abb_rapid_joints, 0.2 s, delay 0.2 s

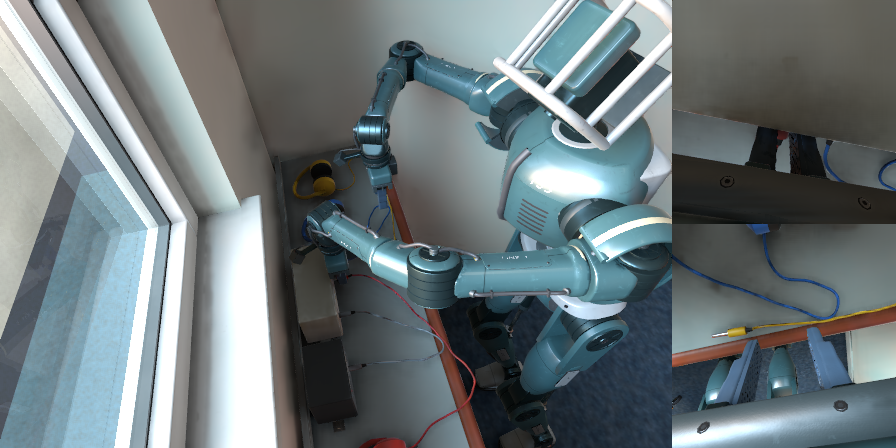R joints 94 59 -89 124 94 -92 66, 368 -219 119, 1 0 -100, -1 -100 0, 44. L joints 97 -4 -111 60 108 -75 61, 506 -60 48, -1 0 -100, -1 -100 0, 12. Torso joints 479. Base. Camera 477 626 986, 1 -67 -74, -97 16 -16
T_ROB_R: MoveAbsJ [94.3,58.9,-89.2,124.2,94.0,-92.2,66.0], vmax, fine, tool0;
T_ROB_R: g_MoveTo 44.3;
T_ROB_L: MoveAbsJ [96.8,-4.5,-111.4,60.5,108.3,-75.1,60.6], vmax, fine, tool0;
T_ROB_L: g_MoveTo 12.2;
Set_torso [478.7];
Set_base [0.0,0.0,0.0];

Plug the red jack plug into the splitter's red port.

T_ROB_R: MoveAbsJ [94.1,58.6,-89.3,123.3,94.0,-92.1,65.3], vmax, fine, tool0;
T_ROB_L: MoveAbsJ [95.9,-5.9,-111.9,55.4,105.8,-73.5,58.0], vmax, fine, tool0;
T_ROB_L: g_MoveTo 0.4;
Set_base [-0.2,0.0,0.0];
